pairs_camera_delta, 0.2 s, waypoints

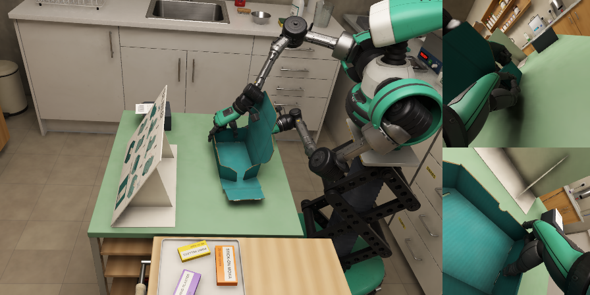R 6 -42 1447, -7 68 73, -98 10 -19, 60, tips 14 -5 125, 21 100 124, 5 39 63, -9 38 58, -21 37 55. L 109 -21 1513, -59 74 33, 74 34 58, 0, tips 33 -78 94, 28 -111 121, 6 -40 64, -10 -37 59, -22 -37 54. Base. Camera 1683, 9 -80 -60

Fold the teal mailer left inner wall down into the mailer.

R: position x=+6 y=-1 z=-1 rotation rx=+1.1 ry=+2.9 rz=-4.5 grip=-1 thumb thumb_x=-5 thumb_y=+0 thumb_z=+0 index index_x=+0 index_y=-1 index_z=+0 middle middle_x=-1 middle_y=-2 middle_z=-3 ring ring_x=+0 ring_y=+0 ring_z=+0 little little_x=+1 little_y=-2 little_z=+1 | L: position x=+3 y=-5 z=-3 rotation rx=+0.6 ry=+1.5 rz=-1.9 thumb thumb_x=+1 thumb_y=-1 thumb_z=+0 index index_x=-2 index_y=-2 index_z=-1 middle middle_x=+0 middle_y=+1 middle_z=+0 ring ring_x=+0 ring_y=+0 ring_z=+1 little little_x=+0 little_y=+0 little_z=+0 | base forward=+0 left=+0 turn_left=+0.1
